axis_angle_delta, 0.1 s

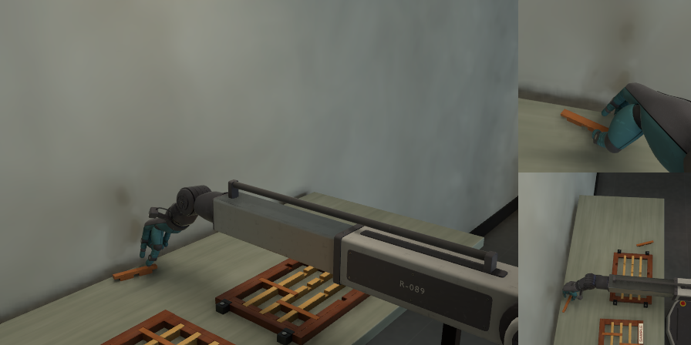R 980 70 48, 14 34 -93, 96 -26 5, 14, tips 15 25 122, 15 70 123, 6 36 87, -9 32 78, -18 32 70. Base. Camera -145 821 687, 66 -69 -30, -72 -69 0

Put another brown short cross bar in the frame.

position: 0.0 0.1 -0.2; gripper: 1.4; thumb: 0.0 0.0 0.0; index: 0.0 0.1 0.0; middle: 0.0 0.0 0.0; ring: 0.0 -0.1 -0.1; little: 0.0 0.0 0.0
